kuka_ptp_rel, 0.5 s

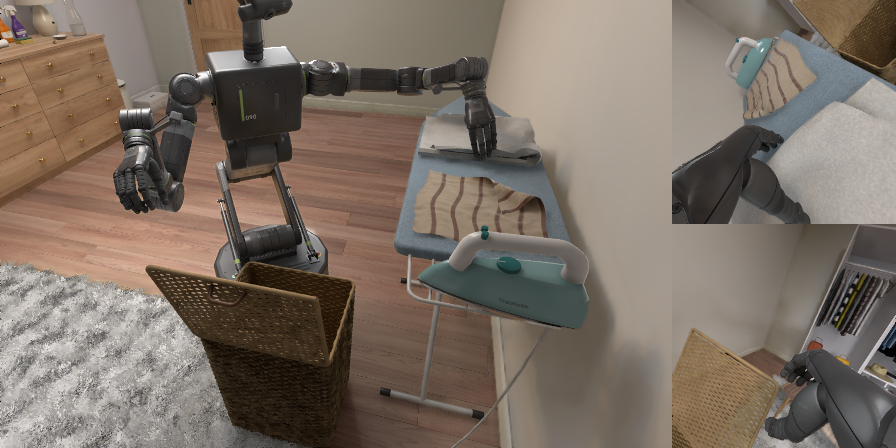R joints 38 23 18 128 23 -95 25, 521 -341 935, 49 16 -86, 83 -39 41, 60, tips 15 9 124, 21 84 126, 4 84 125, -12 85 122, -27 87 109. L joints 85 75 -52 80 86 -74 -37, 540 548 916, 12 28 -95, -84 55 6, 96, tips 15 12 123, 21 -106 124, 4 -106 125, -13 -107 122, -28 -104 102. Torso joints 160. Camera 1347 -260 1400, -74 32 -59, 40 92 0

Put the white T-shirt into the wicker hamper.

R: PTP_REL {A1 0.22, A2 -0.05, A3 -0.44, A4 -0.10, A5 -0.32, A6 -0.05, A7 0.12}
R: GRIP(60.3)
L: PTP_REL {A1 -3.30, A2 0.46, A3 -0.67, A4 -0.08, A5 0.87, A6 3.61, A7 -0.95}
